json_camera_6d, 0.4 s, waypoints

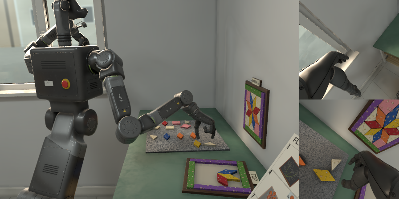R 268 178 1159, 5 97 22, 100 -4 -4, 33, tips 15 13 125, 15 80 125, 6 44 74, -10 40 66, -21 39 59. L -427 -306 1581, 5 97 23, -39 23 -89, 96, tips 15 12 123, 21 -106 124, 4 -106 125, -13 -107 122, -28 -104 102. Base. Camera 527, -4 -97 -23
{"right": {"position": [0.268, 0.178, 1.159], "rotation": [0.034, -0.226, 0.974, 0.998, -0.038, -0.044], "gripper": 0.033, "thumb": [0.015, 0.013, 0.125], "index": [0.015, 0.080, 0.125], "middle": [0.006, 0.044, 0.074], "ring": [-0.010, 0.040, 0.066], "little": [-0.021, 0.039, 0.059]}, "left": {"position": [-0.427, -0.306, 1.581], "rotation": [0.921, 0.048, -0.388, -0.388, 0.232, -0.892], "gripper": 0.096, "thumb": [0.015, 0.012, 0.123], "index": [0.021, -0.106, 0.124], "middle": [0.004, -0.106, 0.125], "ring": [-0.013, -0.107, 0.122], "little": [-0.028, -0.104, 0.102]}, "base": [0.000, 0.000, 0.000]}

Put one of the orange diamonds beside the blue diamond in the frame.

{"right": {"position": [0.244, 0.161, 1.310], "rotation": [-0.482, -0.182, 0.857, 0.875, -0.155, 0.460], "gripper": 0.033, "thumb": [0.015, 0.014, 0.125], "index": [0.015, 0.080, 0.125], "middle": [0.006, 0.044, 0.074], "ring": [-0.010, 0.040, 0.066], "little": [-0.021, 0.039, 0.059]}, "left": {"position": [-0.426, -0.306, 1.581], "rotation": [0.921, 0.047, -0.388, -0.388, 0.232, -0.892], "gripper": 0.096, "thumb": [0.015, 0.012, 0.123], "index": [0.021, -0.106, 0.124], "middle": [0.004, -0.106, 0.125], "ring": [-0.013, -0.107, 0.122], "little": [-0.028, -0.104, 0.102]}, "base": [0.000, 0.000, 0.000]}
